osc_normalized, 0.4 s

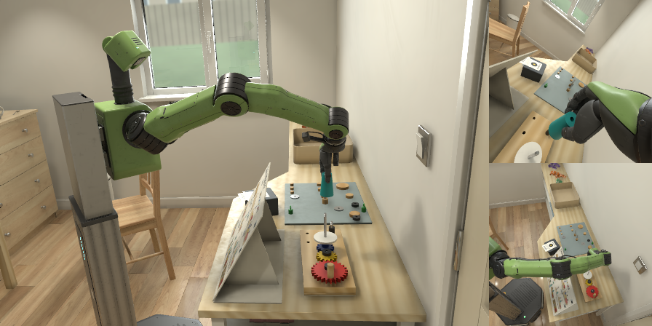R 514 -468 269, 1 2 -100, 59 81 2, 24, tips 14 28 124, 24 66 125, 6 67 125, -10 43 55. Base. Camera -279 -1390 737, 46 83 -32, 86 -50 -6

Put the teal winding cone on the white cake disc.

[0.004, 0.006, -0.002, 0.000, 0.000, 0.000, 0.81, 0.000, 0.000, 0.000, 0.000, 0.000, 0.000, 0.000, 0.000, 0.000, 0.000, 0.000, 0.000, 0.000, 0.000, -0.082]
